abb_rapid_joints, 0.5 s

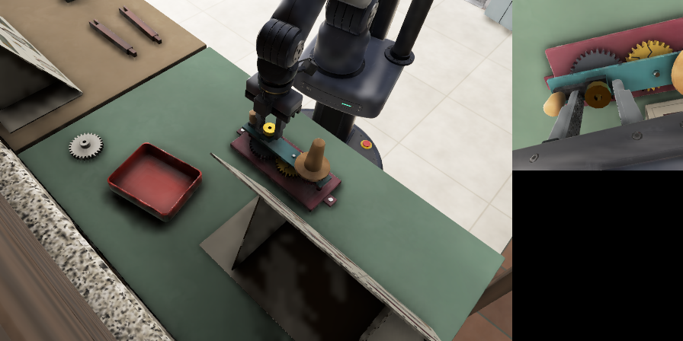R joints 1 28 90 0 63 10, 484 -10 84, -1 0 -100, 19 98 0, 38. Torso joints 417. Base. Camera 1043 220 761, -53 -24 -81, -48 87 6
MoveAbsJ [1.4,27.6,90.2,-0.1,62.6,9.6], vmax, fine, tool0;
g_MoveTo 38.1;
Set_torso [417.5];
Set_base [0.0,0.0,0.0];

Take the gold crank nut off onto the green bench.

MoveAbsJ [1.3,27.6,90.2,-0.2,62.6,72.1], vmax, fine, tool0;
Set_base [-0.1,0.0,0.0];
